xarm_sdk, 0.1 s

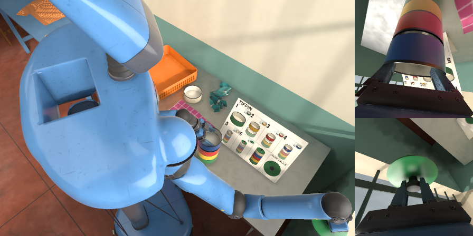R 565 -547 377, 40 -18 -90, 41 91 0, 32. L 397 24 201, 59 -36 -72, 51 86 -1, 88. Base. Camera -22 -505 1298, 23 53 -81, 92 -40 -1
right.set_servo_cartesian([565.5, -546.5, 377.2, 179.9, 25.9, 155.6])
right.set_gripper_position(293)
left.set_servo_cartesian([396.8, 24.5, 201.2, -179.3, 43.6, 149.5])
left.set_gripper_position(793)
base.move(0.0, 0.0, 0.0)

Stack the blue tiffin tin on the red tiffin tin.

right.set_servo_cartesian([565.4, -546.4, 377.5, 179.9, 25.9, 155.6])
right.set_gripper_position(0)
left.set_servo_cartesian([397.1, 24.2, 197.4, -179.3, 43.6, 149.5])
left.set_gripper_position(849)
base.move(0.0, 0.1, 0.0)
